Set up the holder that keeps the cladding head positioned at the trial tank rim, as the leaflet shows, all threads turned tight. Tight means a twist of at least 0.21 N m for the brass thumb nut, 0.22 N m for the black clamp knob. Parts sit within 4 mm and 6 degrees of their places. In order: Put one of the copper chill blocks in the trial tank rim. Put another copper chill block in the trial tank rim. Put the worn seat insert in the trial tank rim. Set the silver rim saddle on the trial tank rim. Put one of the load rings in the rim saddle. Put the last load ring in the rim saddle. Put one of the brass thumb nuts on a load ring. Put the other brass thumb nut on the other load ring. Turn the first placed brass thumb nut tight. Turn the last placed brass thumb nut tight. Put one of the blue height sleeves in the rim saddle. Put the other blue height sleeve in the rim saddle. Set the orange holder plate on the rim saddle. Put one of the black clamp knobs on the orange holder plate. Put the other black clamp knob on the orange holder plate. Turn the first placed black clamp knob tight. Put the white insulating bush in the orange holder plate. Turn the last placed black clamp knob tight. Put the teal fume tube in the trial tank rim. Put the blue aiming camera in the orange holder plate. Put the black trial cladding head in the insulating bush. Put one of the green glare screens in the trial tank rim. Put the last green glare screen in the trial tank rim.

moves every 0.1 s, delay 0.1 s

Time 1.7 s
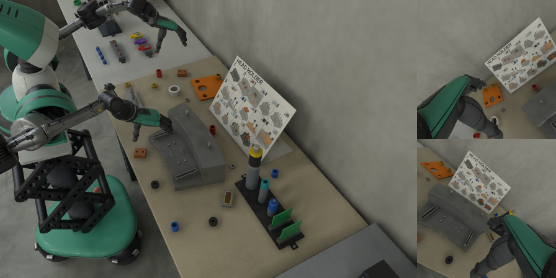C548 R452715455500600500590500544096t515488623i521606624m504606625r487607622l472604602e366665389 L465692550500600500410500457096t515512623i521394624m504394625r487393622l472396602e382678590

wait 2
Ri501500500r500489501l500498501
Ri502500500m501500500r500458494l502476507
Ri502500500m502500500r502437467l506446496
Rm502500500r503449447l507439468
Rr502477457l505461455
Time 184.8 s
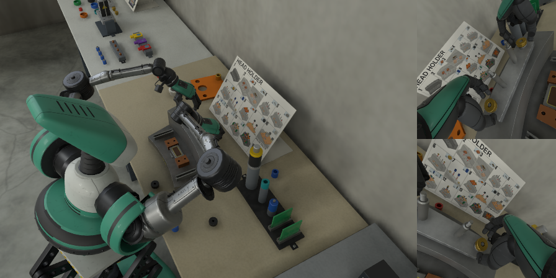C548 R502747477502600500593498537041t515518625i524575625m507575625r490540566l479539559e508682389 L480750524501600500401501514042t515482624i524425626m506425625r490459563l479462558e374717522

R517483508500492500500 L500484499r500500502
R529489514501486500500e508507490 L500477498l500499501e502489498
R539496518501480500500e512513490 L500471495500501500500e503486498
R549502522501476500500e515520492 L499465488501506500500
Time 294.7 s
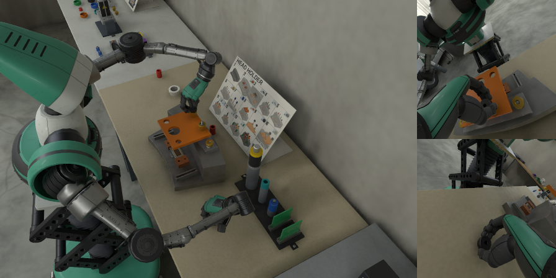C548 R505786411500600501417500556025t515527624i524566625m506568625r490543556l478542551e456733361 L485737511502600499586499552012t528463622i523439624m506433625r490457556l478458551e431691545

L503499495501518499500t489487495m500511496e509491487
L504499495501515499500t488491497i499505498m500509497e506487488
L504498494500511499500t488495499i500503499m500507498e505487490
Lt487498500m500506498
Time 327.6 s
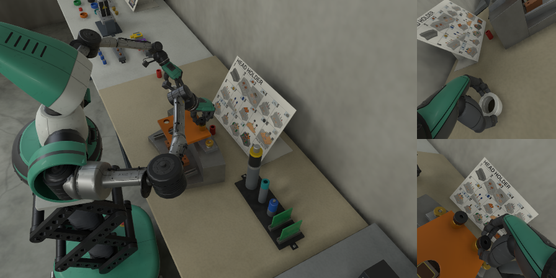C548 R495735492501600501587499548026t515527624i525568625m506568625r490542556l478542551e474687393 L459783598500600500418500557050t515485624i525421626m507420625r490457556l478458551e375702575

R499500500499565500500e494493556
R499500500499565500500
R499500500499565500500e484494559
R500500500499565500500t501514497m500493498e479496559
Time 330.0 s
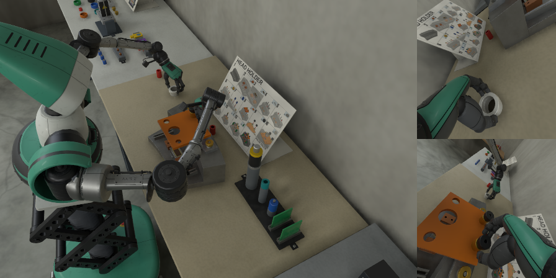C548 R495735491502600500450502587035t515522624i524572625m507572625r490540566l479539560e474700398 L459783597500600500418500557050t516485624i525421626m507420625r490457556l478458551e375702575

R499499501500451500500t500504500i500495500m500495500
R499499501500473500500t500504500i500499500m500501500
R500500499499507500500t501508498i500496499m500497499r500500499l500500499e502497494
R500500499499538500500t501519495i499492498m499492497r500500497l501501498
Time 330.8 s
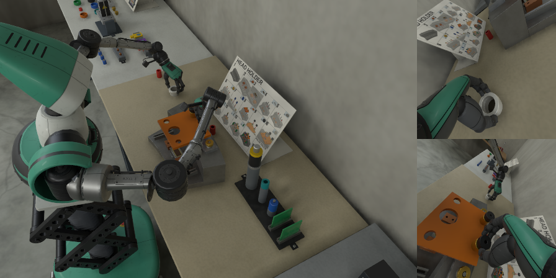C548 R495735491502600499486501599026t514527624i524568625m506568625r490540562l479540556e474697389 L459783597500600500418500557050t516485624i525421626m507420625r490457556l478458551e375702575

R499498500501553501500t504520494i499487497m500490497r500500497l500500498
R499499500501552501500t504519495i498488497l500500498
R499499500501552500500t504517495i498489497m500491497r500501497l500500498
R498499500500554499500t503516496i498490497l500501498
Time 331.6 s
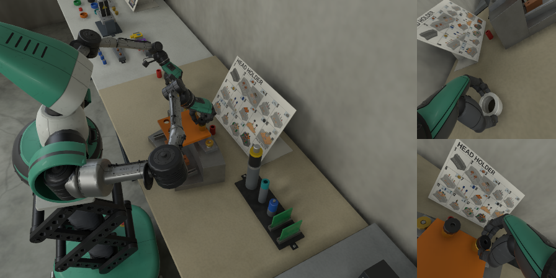C548 R495735492500600500599500515026t515527624i524568625m506568625r490541557l478541552e473686401 L459783598500600500418500557050t516485624i525421626m507420625r490457556l478458551e375702575

R499499500500565499500t502515496e486494561
R499500500500565500500r500501499e482496559
R499499500499565499500e477497558
R499499500499553499500t501507498i499495499m500497499e478497546
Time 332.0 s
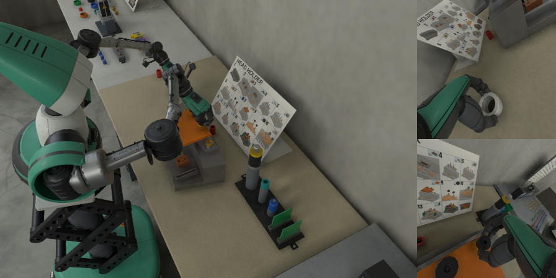C548 R495735492501600501573500432026t515526624i523568626m506567625r490542556l478542551e467684424 L459783598500600500418500557050t516485624i525421626m507420625r490457556l478458551e375702575

R499499500499532499500t499500500i500501500m500501500r500499500
R500499500500500500500t500499500e497492501
R500499499500467500500t500499500i500501500m500501500e511490476
R500499499500445500500t500498500i500501500m500502500
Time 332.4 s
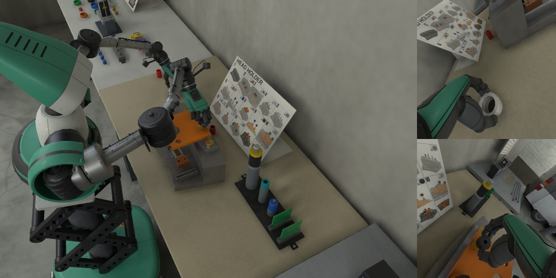C548 R495735492502600500567499426030t515525624i524570626m506569625r490542556l478542551e465681427 L459783598500600500418500557050t516485624i525421626m507420625r490457556l478458551e375702575

R499500499500436500500t500497500i500503500m500503500
R500499499500435500500t500496500i500504500m500504500
R500499499499436500500i500502500m500502500r500500502l500499501
R500499499500436500500r500499504
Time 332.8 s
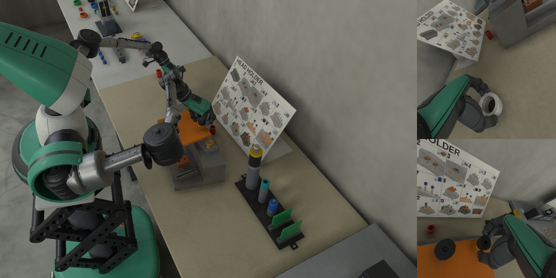C548 R495735492501600499600499505037t515521624i524574626m506573625r490541557l478541551e472680405 L459783598500600500418500557050t516485624i525421626m507420625r490457556l478458551e375702575

R500499499500436500500l501498505e506511446
R500499499501438500500r500499506l501499504
R501499499501443500500
R502499500501447500500r500500504l500500502e501518479
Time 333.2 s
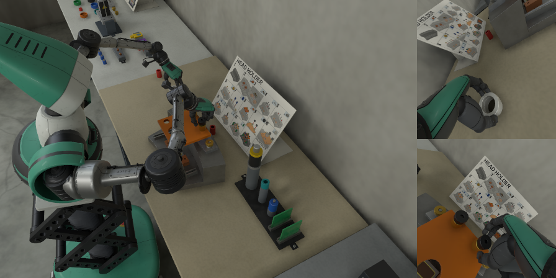C548 R494735491502600499562500579038t515520624i524574626m506573625r490540563l479540556e473685387 L459783598500600500418500557050t516485624i525421626m507420625r490457556l478458551e375702575

R502500500501450500500r500500502
R502499500501451500500r500500502l500500502
R501500500500449501500e503531514
R501500501500445501500l500500502
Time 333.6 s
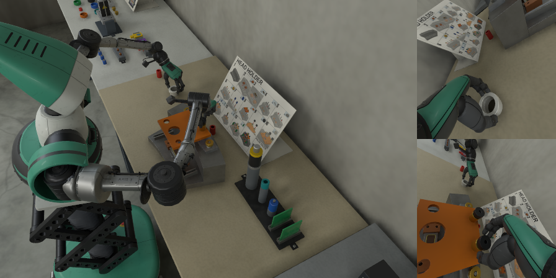C548 R495735491503600499497501600038t515520624i524574626m506573625r490540566l478539558e474694387 L459783597500600500418500557050t516485624i525421626m507420625r490457556l478458551e375702575

R501502501499441501500t500504500i500494500m500495500
R501501501500438500500t500505500
R499500501500444500500i500494500m500495500
R498499500500463500500t500504500i500499499m501500500 Lt502465490
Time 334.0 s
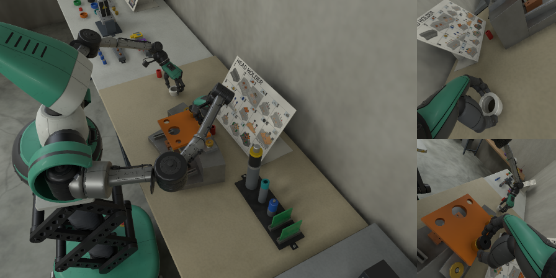C548 R495735492502600501425501566030t515524624i524569626m506569626r490540566l478539559e473700407 L459783598500600500418500557050t516485624i525421626m507420625r490457556l478458551e375702575

R499499499499483500500t500502499i500497499m500498499
R500500499499495500500t500512497i499493498m500494498r500500498l501500499
Rt501520495i499489498m499490497r500500497l501500497
Rt501519495
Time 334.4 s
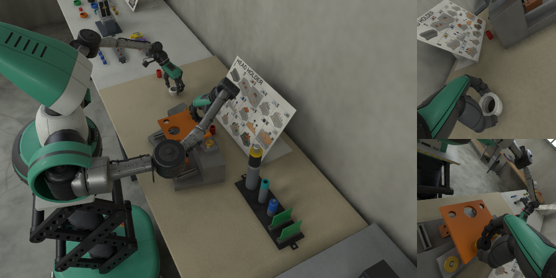C548 R495735491502600501416501554027t516525624i524567625m506567625r490540564l479539558e472699413 L459783597500600500418500557050t516485624i525421626m507420625r490457556l478458551e375702575

Rt501516496i499491498m500492497r500500497l501500497
R500500500500501500500t500513497i499493498m500494498r500500497
R501500500500520499500t500512497l500500498
R501500499500544499500t500511497i499494498m500495498r500500497l500500498e510502450
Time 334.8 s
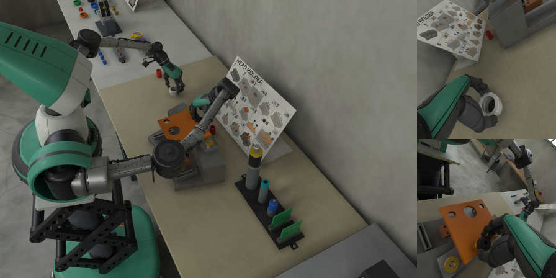C548 R495735492502600500421502561027t516525624i524566625m506567625r490540561l479540555e473700410 L459783598500600500418500557050t516485624i525421626m507420625r490457556l478458551e375702575

R501500498501558500500t500512497l500500498
R501499498501560501500t500513497i498493498m500494498r500501497l500501498
R501499499502557501500t501514496i498491498m500492497l500501498e499485456
R500499499501554500500t502516496i498490498m500490497
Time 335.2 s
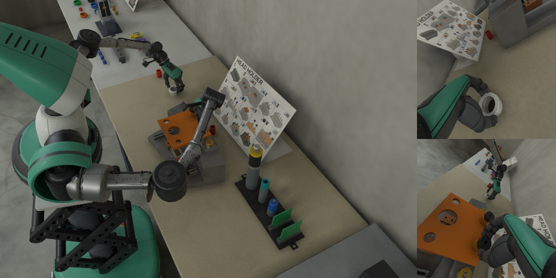C548 R495735492502600499488501599027t515526624i524567625m506568625r490540558l479540552e474697389 L459783598500600500418500557050t516485624i525421626m507420625r490457556l478458551e375702575

R500499499501552500500r500501499l500501499
R500500499501552500500l500501499e498482494
R500500499501552500500t502515496r499501499
R500500499500555500500
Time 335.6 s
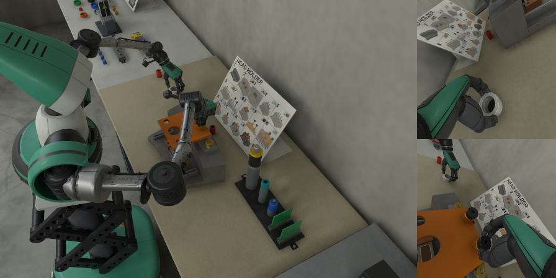C548 R495735492501600500556499583026t515527624i524567626m507569625r490541557l478542551e473690386 L459783598500600500418500557050t516485624i525421626m507420625r490457556l478458551e375702575

R500500499499560500500t502513497m499491497r499501499
R500500499499563500500t502512497i498491497r500502499
R500500499499565499500e495492555
R499500499499565499500t501512497m500492497
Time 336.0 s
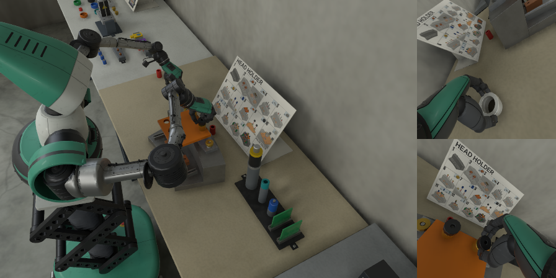C548 R495735492501600501599499513026t516526624i524567625m506568625r490543556l478542551e473686402 L459783598500600500418500557050t516485624i525421626m507420625r490457556l478458551e375702575

R499500499499565500500e486496560
R499500499499565500500t501514496m500492497e481496557
R499499499499565500500e477498556
R498499499499551500500t500507498i500496499m500496499e479497543
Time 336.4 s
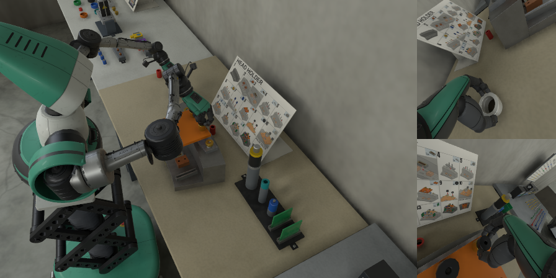C548 R495735492501600501572500431026t516526624i523567625m507568625r490543556l478542551e467685425 L459783598500600500418500557050t516485624i525421626m507420625r490457556l478458551e375702575

R498499499500530500500t500501500i500501500m500501500e486494524
R498499499500496500500t500499500i500501500m500501500
R499499499499464500500t500499500i499502500m500502500
R499499499499443500500t500498500i500502500m500502500
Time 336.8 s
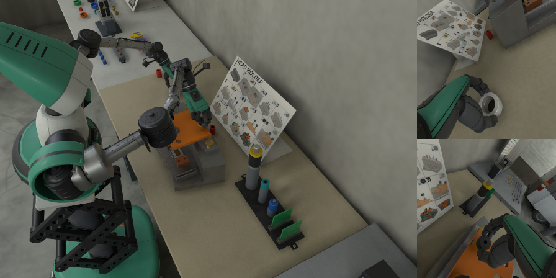C548 R495735492501600500569499428030t516524624i524570625m507570625r490543556l478542551e466682426 L459783598500600500418500557050t515485624i525421626m507420625r490457556l478458551e375702575

R500499499500437500500t500497500i500502500m500503500
R500499499500436500500i500502500
R500499499500436500500
R500499499500435500500t499499500i500501500m500501500r500499502l500499501
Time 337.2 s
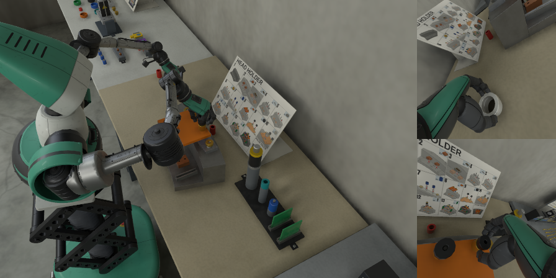C548 R495735492501600499600499507035t516522624i524572625m507572625r490543556l478542551e472680404 L459783598500600500418500557050t515485624i525421626m507420625r490457556l478458551e375702575

R500499499500436500500t499499500r500498506l501498505e506513446
R501499499501439500500r500498504l500499504
R501499499501444500500r500497504l500499503
R502500499501448500500r500498503l500500502e501518480
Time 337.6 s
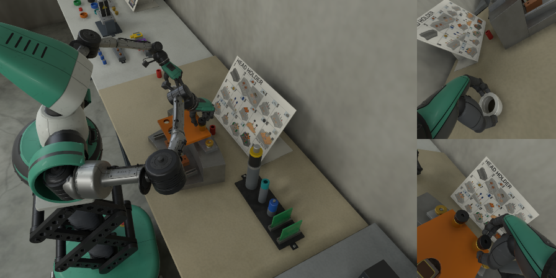C548 R494735491502600499560500580037t516521624i524573625m507573625r490541561l478540555e473686387 L459783597500600500418500557050t515485624i525421626m507420625r490457556l478458551e375702575

R502500500501450500500r500499503
R502499500501451500500l501500502
R502500501500449501500r500500502e503531516
R501501501500444501500r500500502l500500502
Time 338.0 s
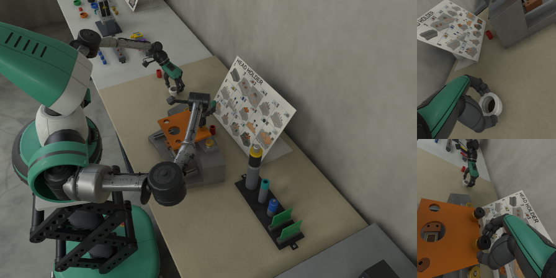C548 R495735491503600499495501600037t516521624i524573625m507573625r490539564l479540557e474695387 L459783597500600500418500557050t515485624i525421626m507420625r490457556l478458551e375702575

R501501501499440501500t499504500i500495500m500495500r500501502l500499502
R500500501500437500500 Lt504465490m499518495
R499500501500446500500t500504500i500495500m500495500
R498500500500466500500t500503500i500500499m500501500
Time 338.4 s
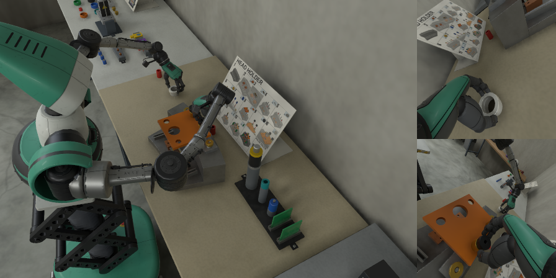C548 R495735492502600501424501565030t515524624i524569625m507569625r490540566l478539559e473700408 L459783598500600500418500557050t516485624i524421626m506420625r490457556l478458551e375702575

R500499499499496500500i500498500m500499500
R501500498499530500500t501515497i499493499m499493498r500500498l501501498e506501466
R501500498500552500500t502526492i498487497m499487495r500500497
R500499498501560500500i498487496l501501497
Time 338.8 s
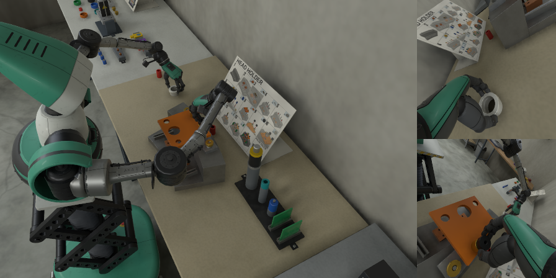C548 R495735491502600500443502582026t514527624i524568626m506568625r490540564l479539558e474700400 L459783598500600500418500557050t516485624i524421626m506420625r490457556l478458551e375702575

R500499499501559500500i498485496m500487496r500500497e500488451
R499499500501556500500t503520494i498486496m500488496r500500497l500500498
R499499499501553500500t503518495i498488497m500489497r500500497l500500498
R499499499501551500500t503516496i498490498m500491497r500500497l500500498
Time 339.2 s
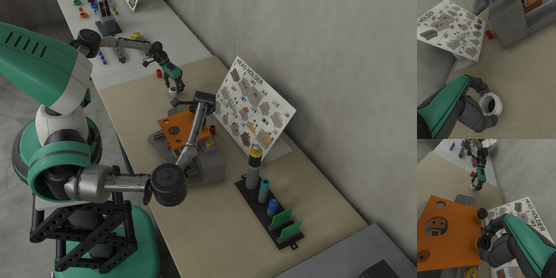C548 R495735491502600499517501599025t514527624i524567625m506568625r490540561l479540555e474694386 L459783598500600500418500557050t516485624i524421626m506420625r490457556l478458551e375702575

R499499499501551500500t503513497i499491498l500501498
R499500500500553500500t503511498i499492498m500493498r500501497l500501498
R499500500500558500500t502509498i499492498l500501498
R499500500500563500500t502507498i498493498m500494498l500501498
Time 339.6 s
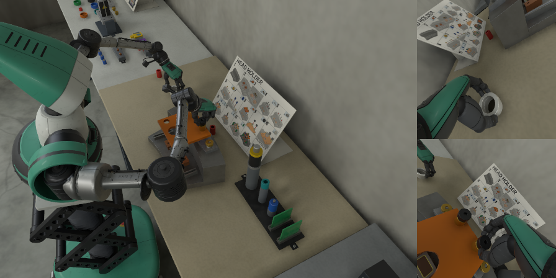C548 R495735492500600500579500561026t515527624i525568626m506568626r490541558l478541552e474687390 L459783598500600500418500557050t516485624i524421626m506420625r490457556l478458551e375702575

R499500500500565499500t502507498i498494498m500495498r500501498
R499500500500565499500t501506498e493495557
R499500500499565499500t501509498i499492498m500494498r499501499e488496560
R499500500499565500500t501514497i499490498m500493498r499501500e482492561 Lt502464490i498519496
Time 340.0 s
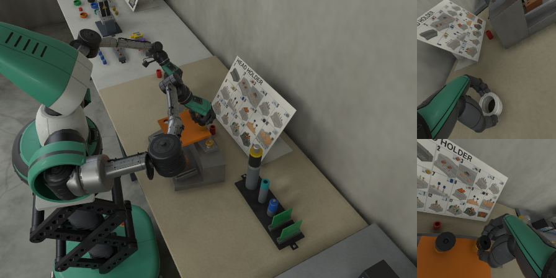C548 R495735492501600501597500477027t515526624i524568625m506567625r490542556l478542551e472685411 L459783598500600500418500557050t516485624i524421626m506420625r490457556l478458551e375702575

R499499500499565500500t502518495i498489497m499491497
R499499500500558499500t501512497i499493498m500494498e478498549
R499499500500539499500t501503500i500499500m500499500e483496532
R499499500500511499500t500499500i500501500m500501500r500499500
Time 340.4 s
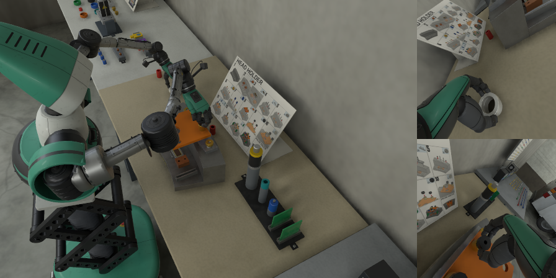C548 R495735492502600501555500416027t515526624i525568625m506568625r490542556l478542551e464684430 L459783598500600500418500557050t516485624i525421625m506420625r490457556l478458551e375702575

R499499499499476500500t500498500i500502500m500502500
R500500499499450500500t500497500i499502500m500502500
R500499499499438500500t500497500i500502500m500502500
R499499499500436500500t500497500i500503500m500503500
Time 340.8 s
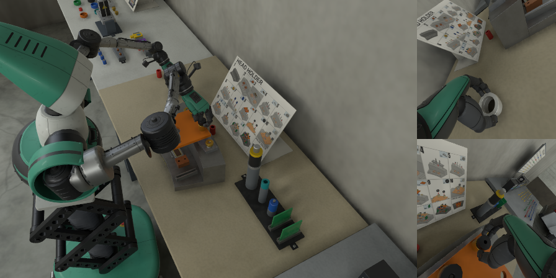C548 R495735492501600500590499456032t515523624i524571626m506570625r490541556l478542551e469680418 L459783598500600500418500557050t516485624i525421625m506420625r490457556l478458551e375702575

R499499499500436500500t500498500r500500501l500500501
R500499499500436500500r500500503l501498502
R501499499500436500500i499501500r500499503l501498503e507510444
R501499499501437500500r500499507l500499503
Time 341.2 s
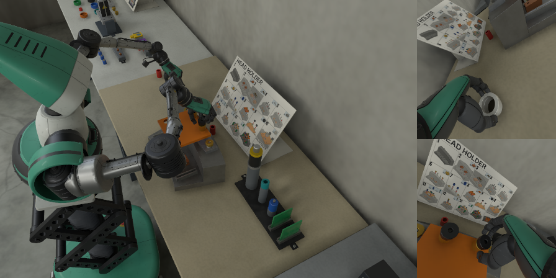C548 R494735492501600499591499542037t515521624i524573626m506573625r490541559l479540553e473682396 L459783598500600500418500557050t516485624i525421625m506420625r490457556l478458551e375702575

R501499499501442500500r500499505l500499506e501514461
R501499499501446500500r500500504
R502499500501449500500r500500502
R502501500501451500500r500500502
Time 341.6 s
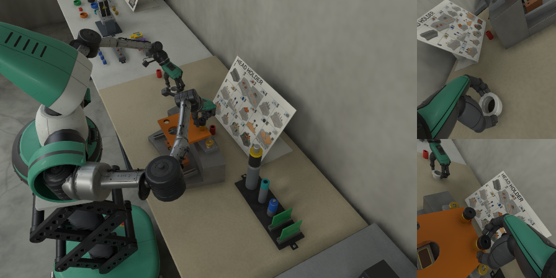C548 R494735491502600499535500593037t515521624i523573626m506573625r490540564l478539559e473688385 L459783597500600500418500557050t516485624i525421625m506420625r490457556l478458551e375702575

R502500501500451501500
R502500500500446501500e503531525
R501500500500441501500t500502500i500497500m500497500
R500501500500438500500t500505500i500494500m500495500
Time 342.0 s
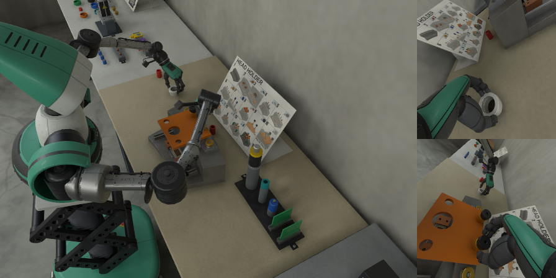C548 R495735491502600500463501593036t515521624i523573626m506572625r490540566l478539559e474699394 L459783597500600500418500557050t516485624i525421625m506420625r490457556l478458551e375702575

R499500501500440500500m500495500
R498500501499457500500t500504500i500499500m500500499
R499499500499478500500t500501500i500498499m500498499
Rt500511497i499494498m500495498r500500499l501500499
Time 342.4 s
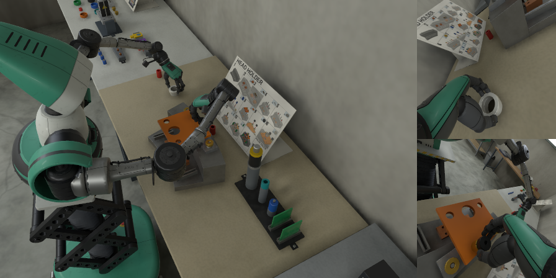C548 R495735492502600501417501555030t516524625i524569626m506570625r490540566l478539559e472699412 L459783598500600500418500557050t516485624i525421625m506420625r490457556l478458551e375702575

R500500499500498500500t501520494i499489497m500490497r500500497l501500497
R500500500t502526492i499487497m499488496
Rt502524492r500500497
Rm500488496r500500497l501501498
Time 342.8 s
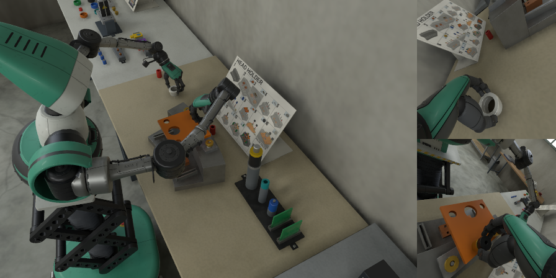C548 R495735491501600501416501554025t515526624i524566625m506567625r490540563l479539556e472699413 L459783598500600500418500557050t516485624i525421625m506420625r490457556l478458551e375702575

R500500500499514499500t502522493i498489497m500489496l501501498e504499482
R499500499499537499500t502520494i498490497m500490497r500500497l500501498
R499499498500555500500t501516496i498493498m500493498l500500498
R499499499502560500500r500501497l500500498e504496441
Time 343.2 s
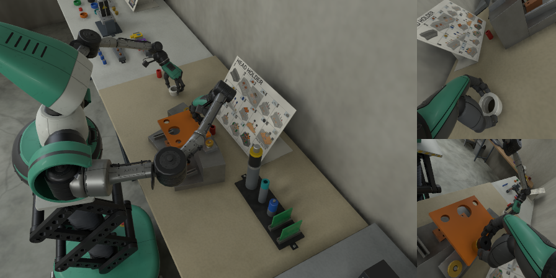C548 R495735491503600499445502583026t515526624i524566625m506568625r490540560l479540554e474700399 L459783598500600500418500557050t516485624i525421625m506420625r490457556l478458551e375702575

R499500499502558500500t502515496l500501498
R499499500502555500500t502514496r500501498
R499499500501553501500i499493498r500501498l500501499
R499500500501552500500l500501499
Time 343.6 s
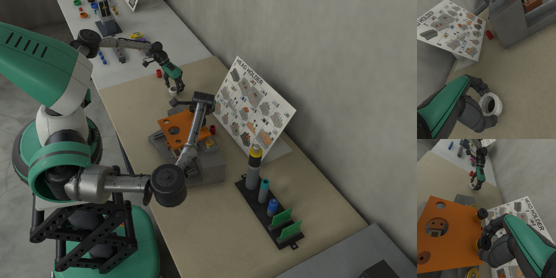C548 R494735492502600499519500598026t515526624i524567625m506568625r490541557l478541552e474694385 L459783598500600500418500557050t516485624i525421625m506420625r490457556l478458551e375702575

R499500500501551500500t502515496i499492498m500491497r499501499
R499500501500553500500t503516496i499491498m500490497r499502499
R499500501500558500500
R500500501500563500500i498491498
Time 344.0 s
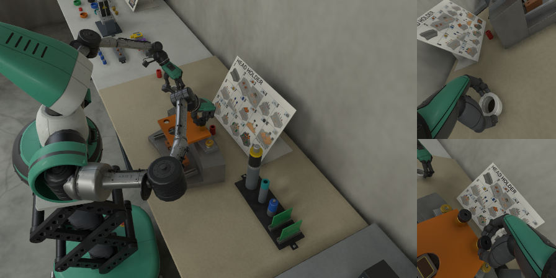C548 R495735492501600500580499560026t515527624i524567625m507569625r490543556l478542551e474688391 L459783598500600500418500557050t516485624i525421625m506420625r490457556l478458551e375702575

R500500501500565500500e496491552
R500500501499565500500
R500500500499565500500e487497561
R500500500499565500500t502515496i499492498m499492497e482496558
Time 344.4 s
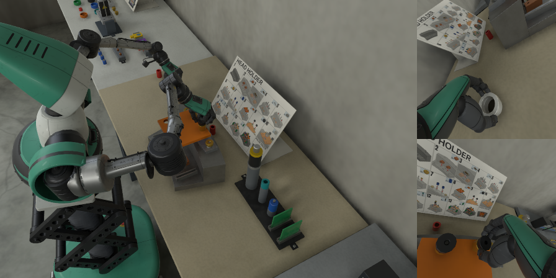C548 R495735492501600501597499475026t516526624i524567625m507568625r490543556l478542551e472686412 L459783598500600500418500557050t516485624i525421625m506420625r490457556l478458551e375702575

R500500500499565500500e478500556
R500500500499557500500t501509498i499495499m500495498e477499548
R500499500500537500500t500502500i500499500m501499500e483495530
R499499500500510499500t500499500i500501500m501501500
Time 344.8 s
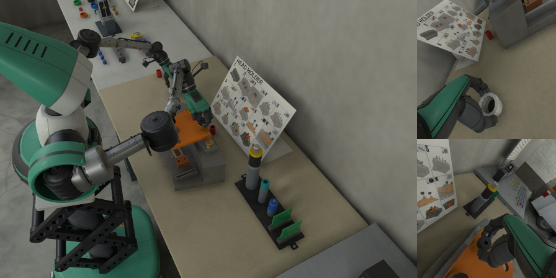C548 R495735492501600500555500416027t516525624i524567625m506568625r490543556l478542551e464684430 L459783598500600500418500557050t515485624i525421625m506420625r490457556l478458551e375702575

R499499500500482500500t500499500i500502500m500501500
R499500500499463500500t500505499i499496499m500498499r501497510l501497508
R499500500499454500500t500512497i499492498m499494498r500497508l501498507
R499499500500459500500t501520495i498489497m499490497r500499504l501499503
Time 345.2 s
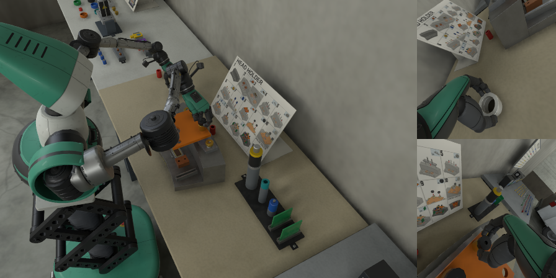C548 R495736492502600500583499444027t516526624i524568625m506569625r490540563l479539557e467681422 L459783598500600500418500557050t515485624i525421625m506420625r490457556l478458551e375702575

R499499500500474500500t501524492i498487496m499488496r500500497l500500498
R499499500500494500500t501523493i498487497l501500498
R499499500500518500500t500521494i499488497r500500497l501501498
R500499499501535500500m500490497r500501497l501501498
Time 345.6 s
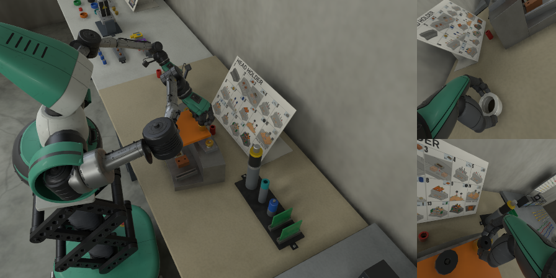C548 R495736492502600500589499455025t516527624i524567625m505569625r490540560l479540555e469681418 L459783598500600500418500557050t515485624i525421625m506420625r490457556l478458551e375702575

R500499499500543500500t501519494i499490497m500491497l500500498e487510533
R500499499500538500500t501511497i499494498m500494498r500500499l500500499
R499500499500525500500t501502500i499499500m500499500r500499501l500500501
R499499499500503500500t500499500i500501500m500501500
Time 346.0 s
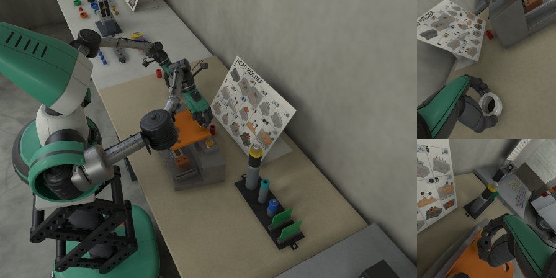C548 R495736492502600500558499418027t515526624i524567625m506569625r490541558l479540553e465685429 L459783598500600500418500557050t515485624i525421625m506420625r490457556l478458551e375702575

R499499500500474500500t500499500i500502500m500501500e508490481
R499500500500452500500t500499500i500502500m500502500
R499499499500442500500t500498500i500502500m500502500
R499499499499441500500t500496500i500503500m500504500e514489449
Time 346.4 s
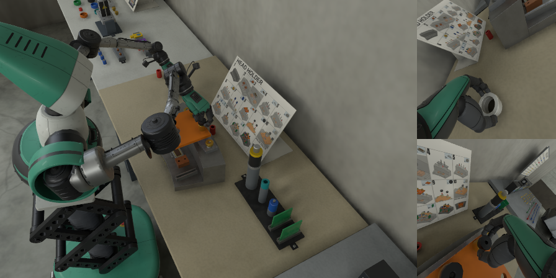C548 R495736492501600500591499458031t516524624i524570626m506572625r490540559l479540554e469681417 L459783598500600500418500557050t515485624i525421625m506420625r490457556l478458551e375702575

R499499499500441499500i500504500m500503500r500500501l500500501
R498499499500441500500m500501500r500500503l500499502
R499500499500441500500i499501500r500500504l500499504e507507449
R500499499500442500500
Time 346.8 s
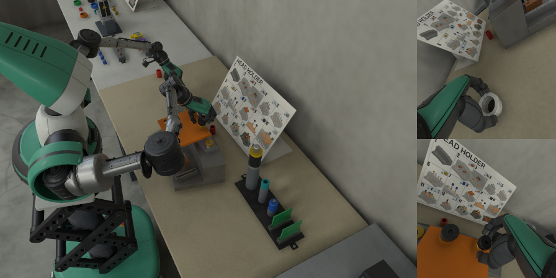C548 R494736492502600499592499538038t516521624i524574626m506574625r490540562l479539556e472680397 L459783598500600500418500557050t515485624i525421625m506420625r490457556l478458551e375702575

R500499498501444500500t499499500m501499500r500501503
R500500498501446500500r500500502l500500502e502518472
R501500499501449500500r500500502
R502499500501451501500t500501500i500499500
